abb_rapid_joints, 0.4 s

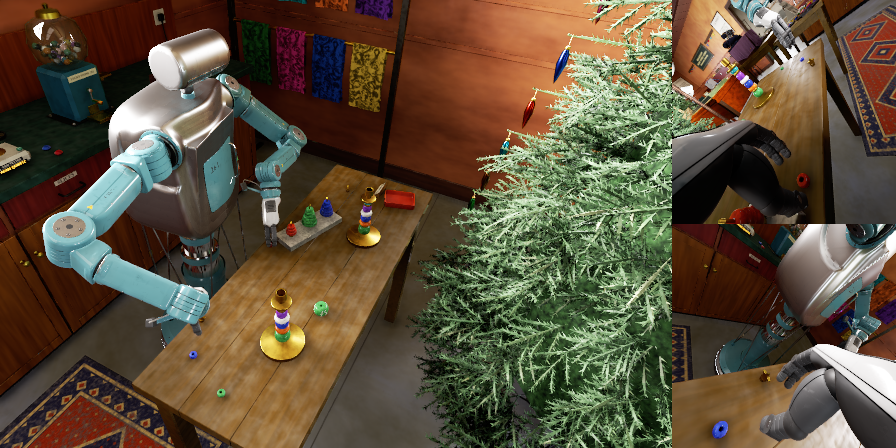R joints 103 96 -116 95 122 -87 -118, 269 -477 99, 0 1 -100, -36 93 1, 50, tips 15 14 125, 24 79 126, 7 79 125. L joints 54 20 -84 120 32 -68 31, 317 -62 43, 0 0 -100, -43 90 0, 50, tips 15 -14 125, 24 -79 125, 6 -79 125. Torso joints 321. Base. Camera 704 -1074 1010, -12 76 -64, 98 21 6
T_ROB_R: MoveAbsJ [103.1,95.7,-116.1,95.2,122.4,-86.5,-118.4], vmax, fine, tool0;
T_ROB_R: g_MoveTo 50.0;
T_ROB_R: Set_thumb [14.9,14.2,124.7];
T_ROB_R: Set_index [24.3,79.0,125.7];
T_ROB_R: Set_middle [6.9,79.4,125.1];
T_ROB_L: MoveAbsJ [54.5,19.9,-83.8,119.6,32.2,-68.4,30.8], vmax, fine, tool0;
T_ROB_L: g_MoveTo 50.1;
T_ROB_L: Set_thumb [14.9,-14.1,124.7];
T_ROB_L: Set_index [23.8,-79.2,125.2];
T_ROB_L: Set_middle [5.9,-79.2,125.3];
Set_torso [320.5];
Set_base [0.0,0.0,0.0];

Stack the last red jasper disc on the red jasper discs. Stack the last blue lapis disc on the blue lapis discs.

T_ROB_R: MoveAbsJ [96.7,90.3,-120.6,82.3,124.1,-83.8,-134.4], vmax, fine, tool0;
T_ROB_R: g_MoveTo 50.2;
T_ROB_R: Set_thumb [15.0,13.7,124.6];
T_ROB_R: Set_index [24.3,79.1,125.7];
T_ROB_R: Set_middle [6.8,79.4,125.1];
T_ROB_L: MoveAbsJ [54.5,19.9,-83.8,119.8,32.2,-68.4,30.8], vmax, fine, tool0;
T_ROB_L: g_MoveTo 50.2;
T_ROB_L: Set_thumb [14.9,-13.9,124.7];
T_ROB_L: Set_index [23.7,-78.8,125.2];
